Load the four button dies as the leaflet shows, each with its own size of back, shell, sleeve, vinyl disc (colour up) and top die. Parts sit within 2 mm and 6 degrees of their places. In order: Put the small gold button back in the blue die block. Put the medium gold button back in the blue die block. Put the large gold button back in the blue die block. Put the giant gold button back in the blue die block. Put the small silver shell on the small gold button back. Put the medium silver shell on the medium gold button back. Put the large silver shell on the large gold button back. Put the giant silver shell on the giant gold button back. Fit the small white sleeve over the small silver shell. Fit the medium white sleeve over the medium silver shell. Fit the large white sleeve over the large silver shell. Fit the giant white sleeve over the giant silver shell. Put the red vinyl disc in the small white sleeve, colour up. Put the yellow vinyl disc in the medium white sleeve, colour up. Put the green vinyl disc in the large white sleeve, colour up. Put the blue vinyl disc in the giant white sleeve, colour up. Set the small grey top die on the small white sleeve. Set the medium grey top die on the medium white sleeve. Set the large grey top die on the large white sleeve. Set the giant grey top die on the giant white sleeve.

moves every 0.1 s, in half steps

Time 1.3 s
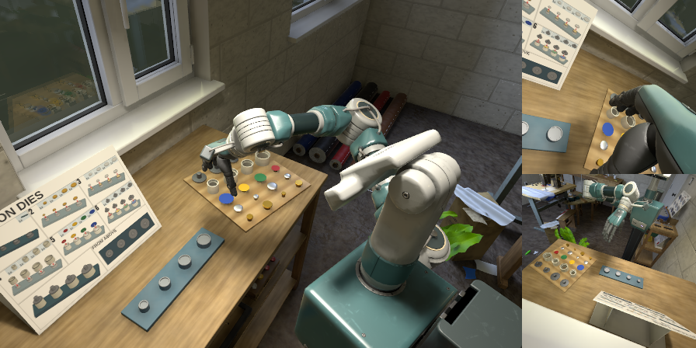C540 R482642414501600500436500577096t515488623i521606624m504606625r487607622l472604602e566612438

R501500496
Rm500498500
R499498498i498500500m500481499r500489501l500498501
R499498498i496500500m500456485r500458494l502476507
Ri495500500m502445462r502436467l506446496
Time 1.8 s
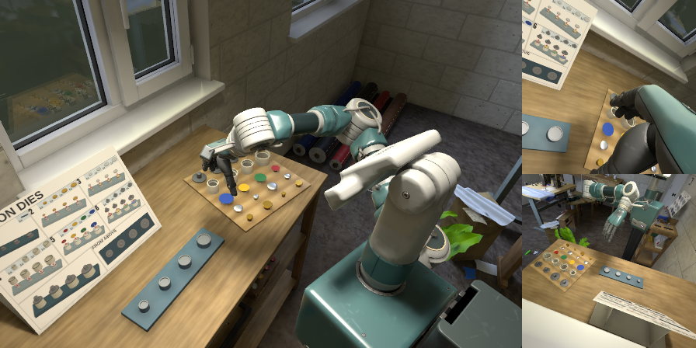C540 R482642414501600500436500577092t515488623i519606624m504585623r487591622l472598605e566612438

Rm502458456r503449447l507439468
Ri498500500m502482468r502476456l505461455
Rl501489465
Rm500499494l500501483
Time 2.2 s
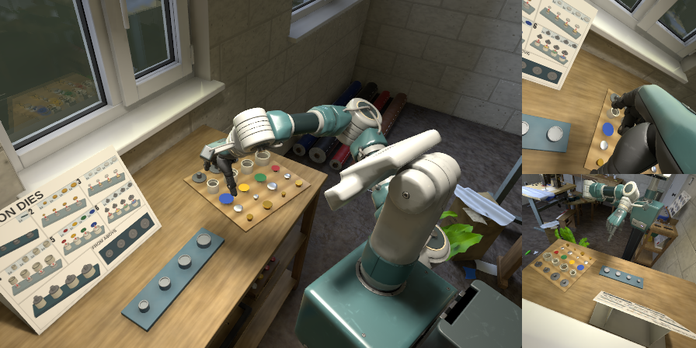C540 R482642414501600500436500577072t515488623i516605624m506544579r490539571l478538566e566612438

Rm500500496r500500498
Rr500501496 B500497505
Rl501500499 B501489517
Rr500500498 B503478534
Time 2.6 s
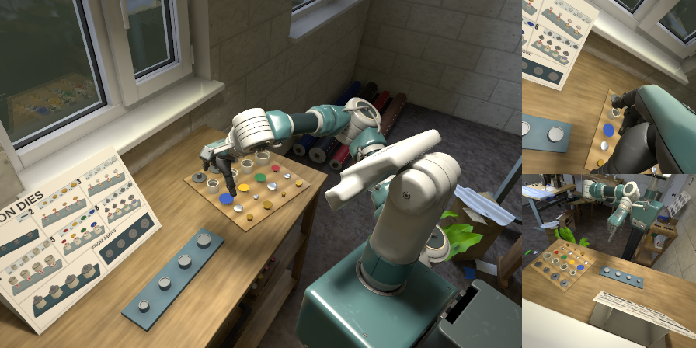C540 R481642413501600500435500576072t515488623i516605624m506544575r490540567l479539560e565612439

Rr500500499 B505468550
B507460562
B508455570
B509452574
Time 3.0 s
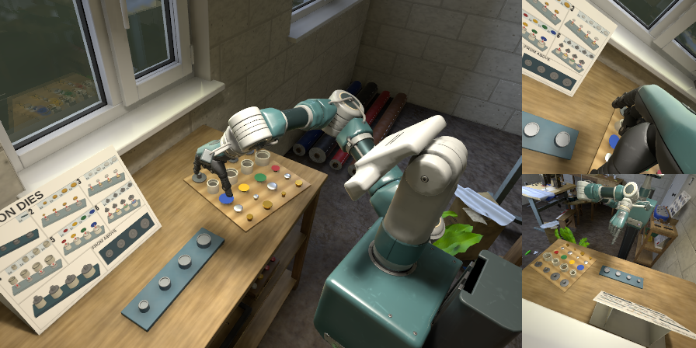C540 R478642411501600500425500566072t515488623i516605624m506544575r490540566l479539560e556612450

B509453573
B508457567
B507464556
B505473543
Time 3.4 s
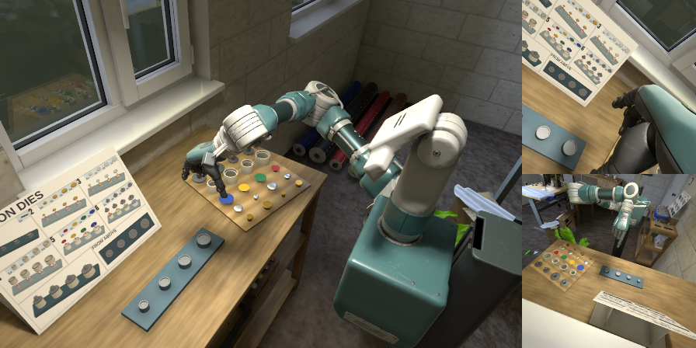C540 R472642408501600500412500548072t515488623i516605624m506544575r490540566l479539560e542612460

B503484527
hold
hold
hold
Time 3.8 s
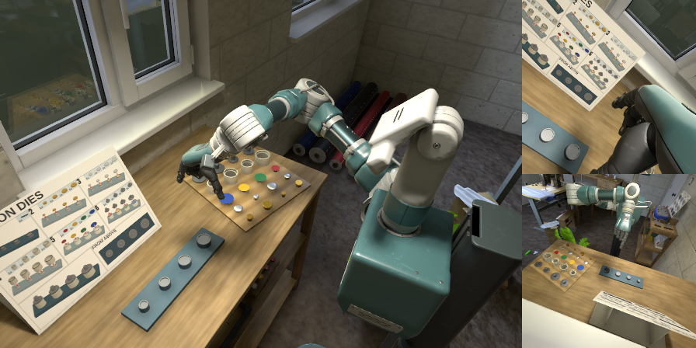C540 R471642406501600500410500544072t515488623i516605624m506544575r490540566l479539560e537612462

hold
hold
hold
hold
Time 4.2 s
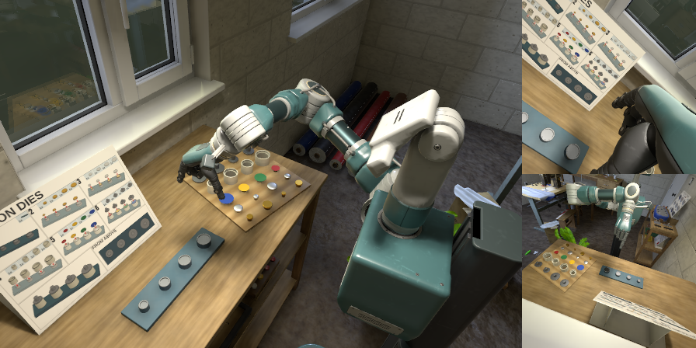C540 R471642406501600500410500544072t515488623i516605624m506544575r490540566l479539560e538612462

hold
R516508512500502500500t500504501i500497501
R531520532500506500500t500509501i500491501
R551532553500512500500t500511501i500489501
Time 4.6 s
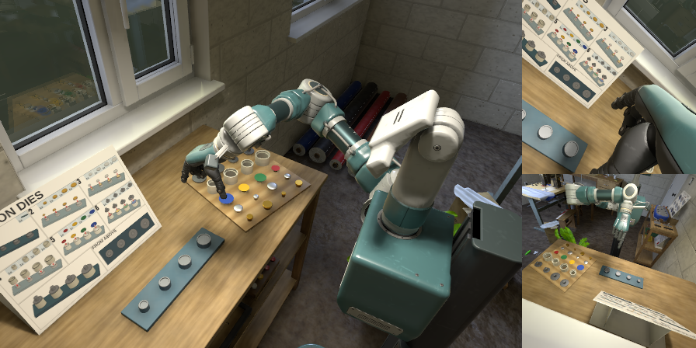C540 R472643408501600500411500545069t515490624i516604624m506544575r490540566l479539560e541614465

R562538566500516500500t500512500i500488500
R567544572500522500500t500511496i500488491
R569546572500526500500t500512489i500487485
R569548572500528498500t500512483i500489484
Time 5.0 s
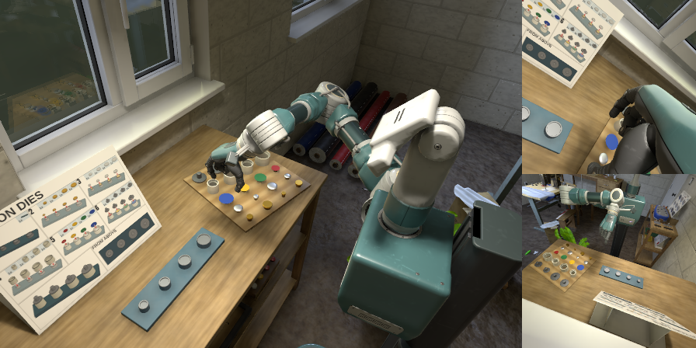C540 R486652424500600500418500558041t515508621i516583617m506544575r490540566l479539560e556620474

R569546572502528499500t501509486i501490490
R567548572502528499500t501510492i501490497
R567548572500528500500t500506499i500500499
R567550572500528500500t500511497i501491497m500500497r500500498l500500498
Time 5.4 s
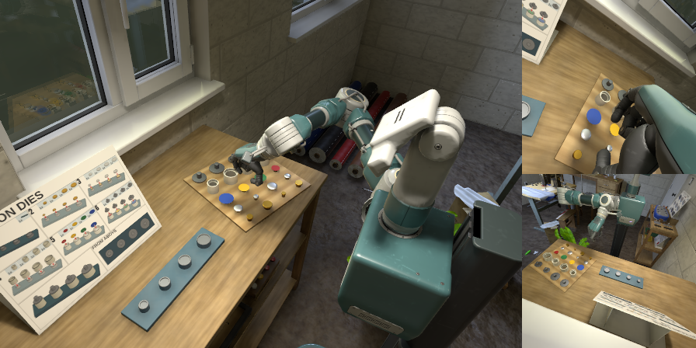C540 R500662439500600500431500573023t517520607i517572608m506544575r490540566l479539560e574626480

R567550572500528500500t500502499i500497499m500499500r500500499l500500499
R568552570502526499500t500501499i500496500
R566554569502528499500t501499501m500500501r500500501l500500501
R566556569500528500500t501504499i501495499r500501500l501500500
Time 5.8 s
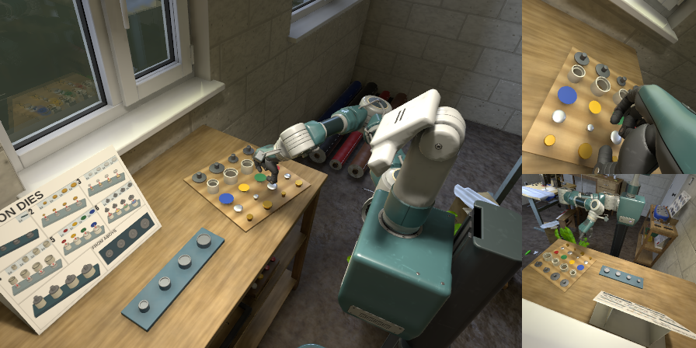C540 R514673454500600500447500585018t516523606i517569607m506543574r490540566l479539559e594632481

R564556569500528500500t501512496i502487495m500500497r500500497l500500498
R564560567500526500500t500501500i500501501m500500501r500500501l500500501
R561564564502526500500t500497501m500500501r500500501l500500501
R557570561502524500500
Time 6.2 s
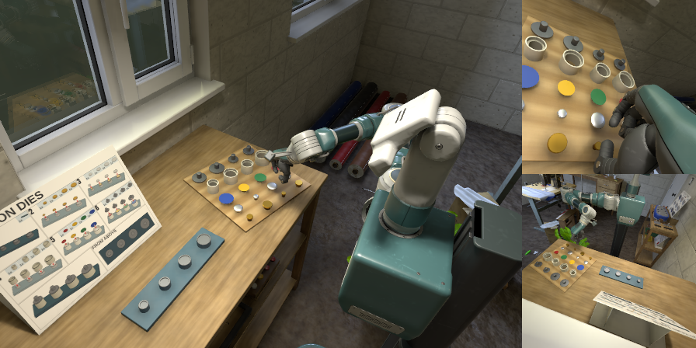C540 R526686468500600500464500593012t517528605i518566607m506543574r490540566l479539559e612635478

R551572553502520500500
R536568537500514498500
R522556520500510498500
R509532506
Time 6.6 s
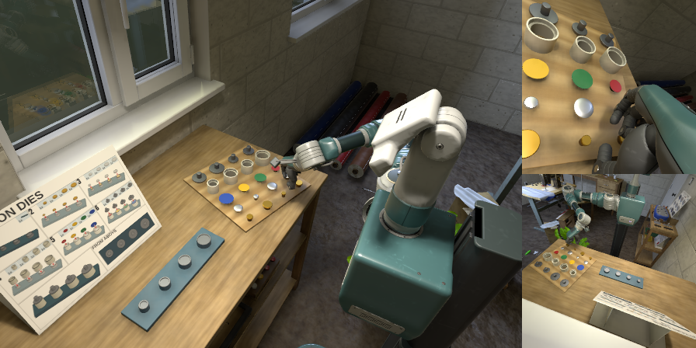C540 R534700477500600500475500597016t517525606i517569608m506543574r490540566l479539560e619636475

hold
hold
hold
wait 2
R499498496
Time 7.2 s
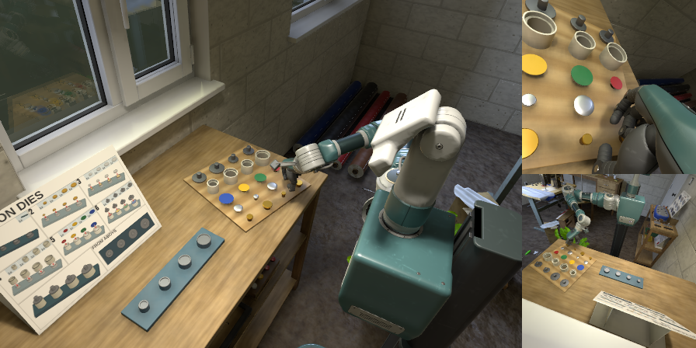C540 R534701477500600500475500597016t517525606i517569608m506543574r490540566l479539560e619636475

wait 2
R501498496
hold
R501502496
R495520495500500502500
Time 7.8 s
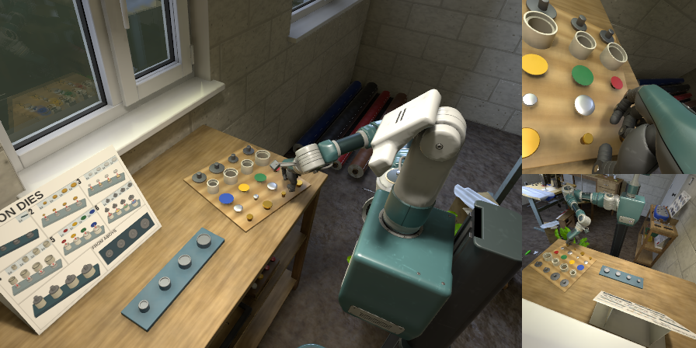C540 R534701477500600500476500597016t517525606i517569608m506543574r490540566l479539560e619636475

R490540491
R492548492
R495544495
R499534496
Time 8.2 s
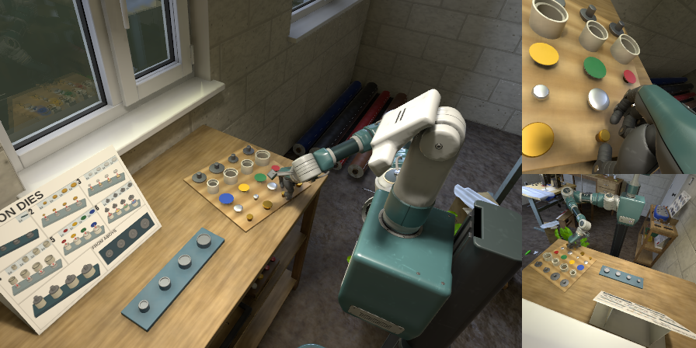C540 R532710476500600500475500597016t517525606i517569608m506543574r490540566l479539560e615638477

R501524496
R503512497
hold
hold
hold
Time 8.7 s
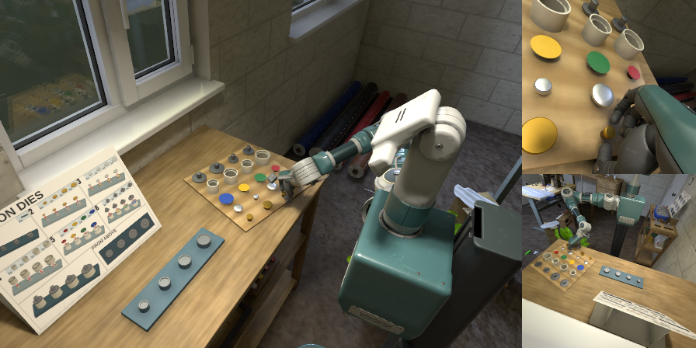C540 R533713476500600500476500597016t517525606i517569608m506543574r490540566l479539560e614639477

R498500500
hold
R500502500
R500504498
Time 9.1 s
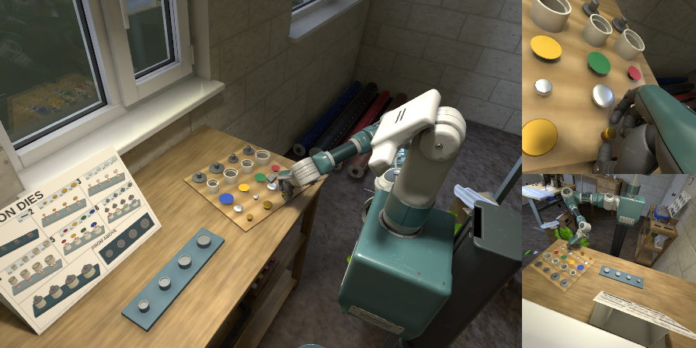C540 R532713476500600500476500597016t517525606i517569608m506543574r490540566l479539560e614639477

R500504498
R500504498
R502504499
R500504498
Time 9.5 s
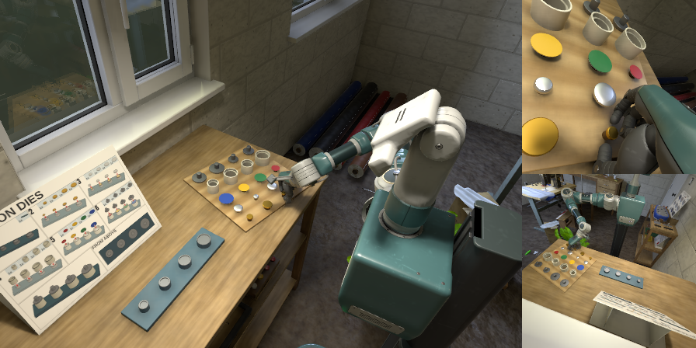C540 R532715476500600500475500597016t517525606i517569608m506543574r490540566l479539560e613639477

R500504498
R500504498
R501504496
R501504496
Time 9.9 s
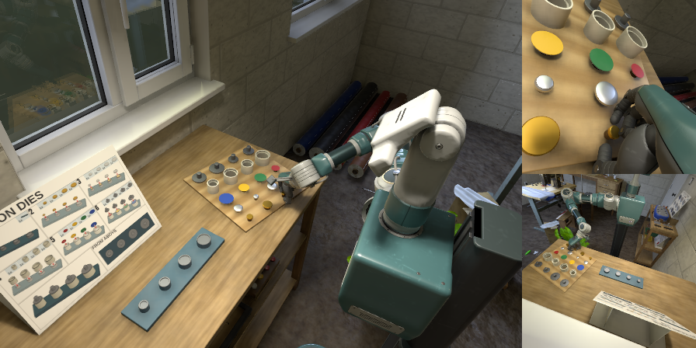C540 R532716476500600500476500597016t517525606i517569608m506543574r490540566l479539560e613639477

R500504498
R500504498
R501498496
hold
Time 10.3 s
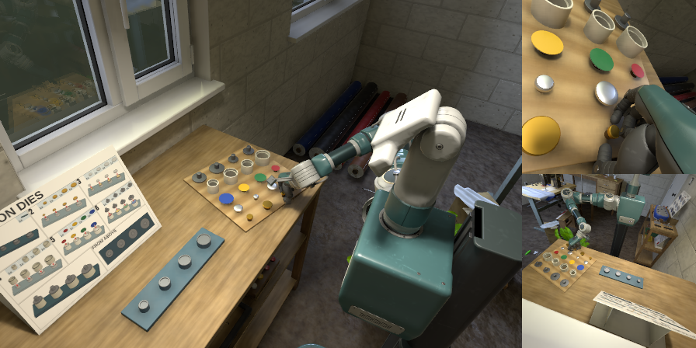C540 R532716476500600500476500597016t517525606i517569608m506543574r490540566l479539560e613639477

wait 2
Ri499501500
hold
R500494498
R502482500
R501474502t500504500i500496500
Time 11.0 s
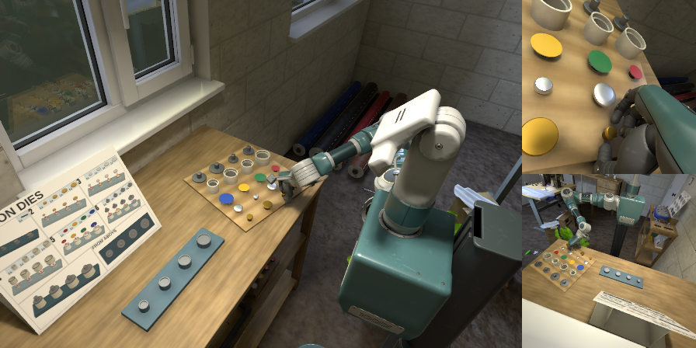C540 R532714477500600500476500597017t517525606i517570608m506543574r490540566l479539560e613639477

Ri501495500
Rt500504500i501495500
Ri501495500
Ri500495500
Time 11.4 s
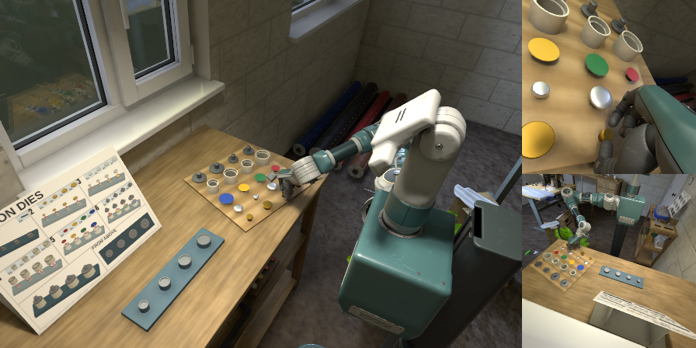C540 R532712477500600500476500597010t517529606i518564608m506543574r490540566l479539560e614639477

Rt500502500i500495500
Rt500503500i500495500
Rt500503500i501495500
Rt500503500i501495500
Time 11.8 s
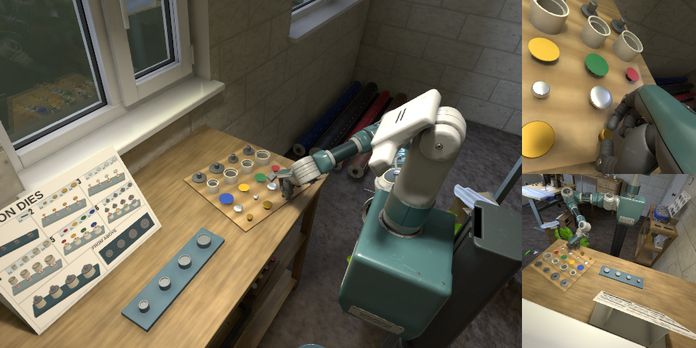C540 R532712477500600500476500597004t517532606i518559609m506543574r490540566l479539560e614639477

Rt500499500i500499499
Rt500502498i500497497m500500499r500500499l500500499
Rt501503498m500500497r500500497l500500497
Rt501504499i501496499
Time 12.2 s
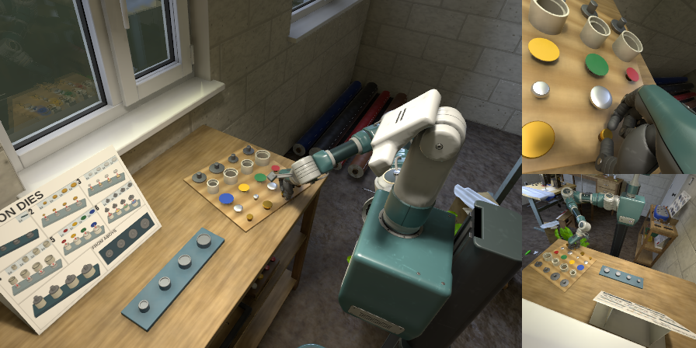C540 R532712477500600500476500597004t517532606i518559607m506543573r490540565l478540558e614639477

Rt501504498i501495498m500500497r500500497
Rt500504498i501494498m500500497r500500497l501501498
Rt500505497i501493497m500500497l501501498
Rm500500497r500500497l501501498
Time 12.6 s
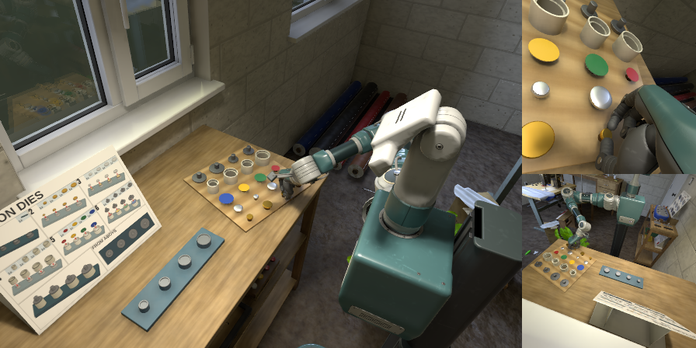C540 R532712477500600500476500597004t518533607i518559608m506543568r490540561l479541555e614638477

hold
Rm500500497r500501497l500500498
hold
Rm500500497r500501498l500500498
hold
Rm500501498r500501498l500501498
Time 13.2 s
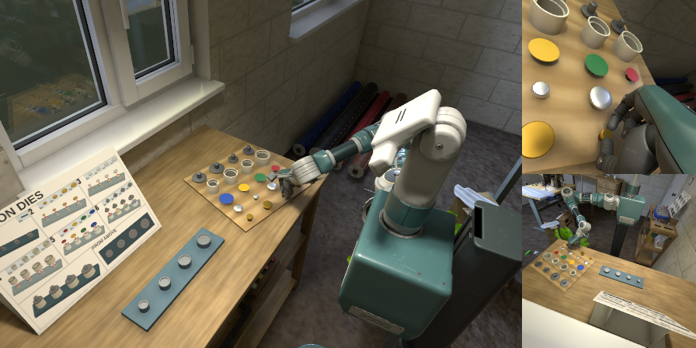C540 R532712477500600500476500597004t518533607i518559608m506543565r490541558l479541552e614638477

R499492496
R493474488
R478460472500498500500m500501499r499502499
R455460446502494500500
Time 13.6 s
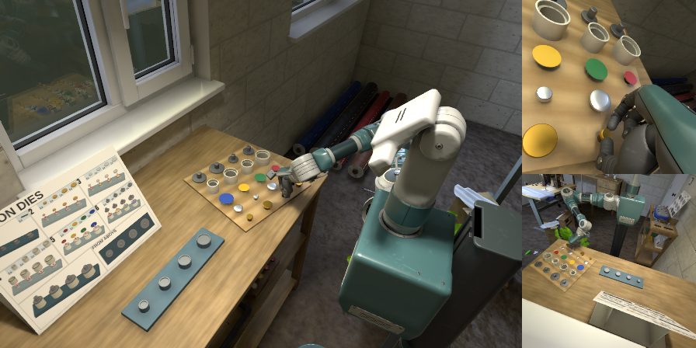C540 R531708475500600500475500597004t518533607i518559608m506545563r490542556l478542551e613638477

R438470426500488500500
R428480415500482500500
R426488413500478500500
R427494411500472500500e404518508
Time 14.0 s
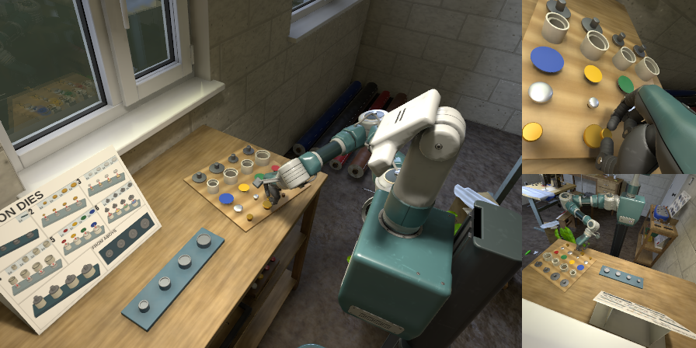C540 R519704461500600500466500594004t518533607i518559608m506545562r490543556l478542551e594643481

R426496413500468500500e402514499
R426498413500468500500e404512496
R426500413500468502500
R427500411500466502500
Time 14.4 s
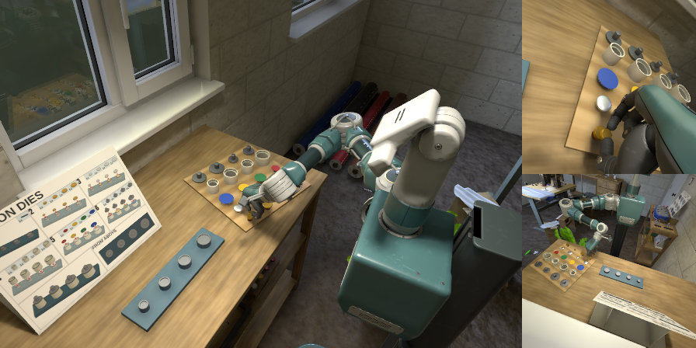C540 R502703442500600500444500583004t518533606i518559608m506545562r490543556l478542551e573646479

R427498411500466502500
R426498413500466500500
R426498413500468500500
R428498413500468500500
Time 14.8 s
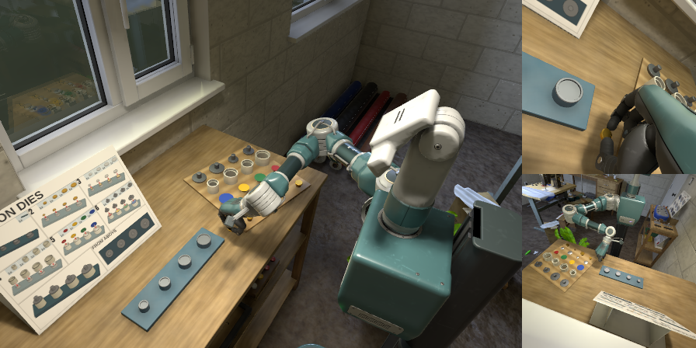C540 R486703424500600500426500568004t518533606i518559608m506545562r490543556l478542551e554649473

R429498411500466502500
R429500411500466502500
R426500413500468502500
R426500413500468500500
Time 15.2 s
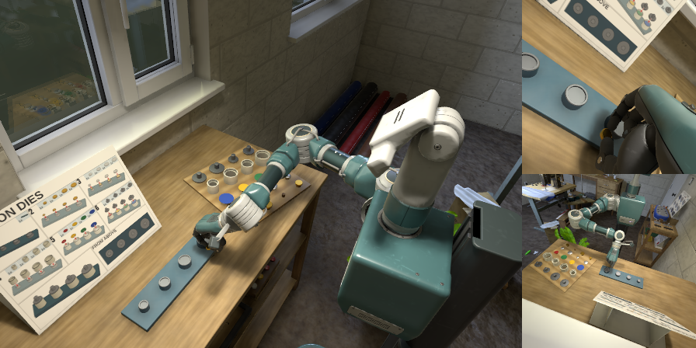C540 R471703406500600500413500549004t518533606i518559608m506545562r490543556l478542551e538649464

R428498413500466500500
R428498413500466502500
R428500413500468502500
R428500413500470502500
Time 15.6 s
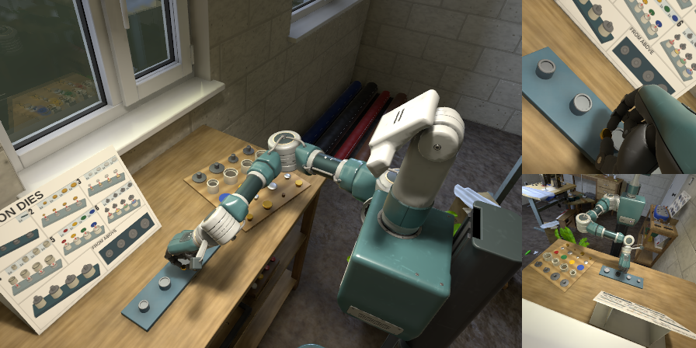C540 R456703389500600500404500527004t518533606i518559608m506545562r490543556l478542551e525649452

R426500413500472502500
R428500415500476502500
R432500422500480502500
R445498436500488502500
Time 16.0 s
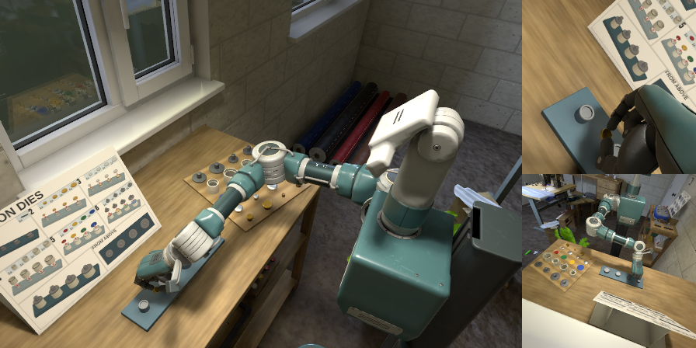C540 R441703372500600500400500510004t518533606i518559609m506545562r490543556l478542551e514648437

R462498454500494502500
R483498477
hold
hold
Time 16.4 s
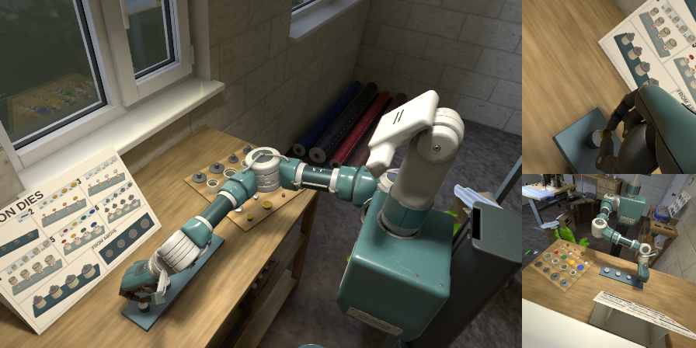C540 R436703366500600500400500507004t518533606i518559609m506545562r490543556l478542551e511648431

R502500500
hold
R502502500
hold
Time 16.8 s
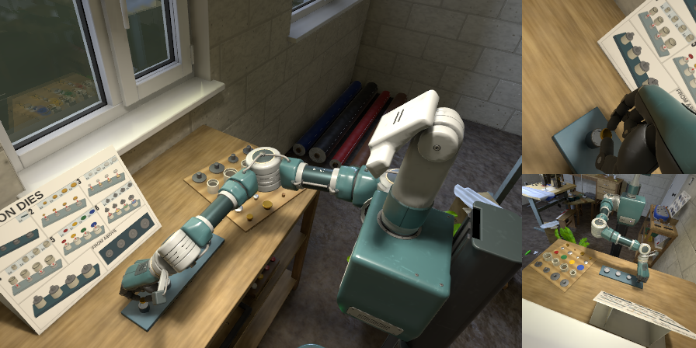C540 R436703366500600500400500507004t518533606i518559609m506545562r490543556l478542551e511648431

hold
R502500499
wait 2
R498506500
R496516501
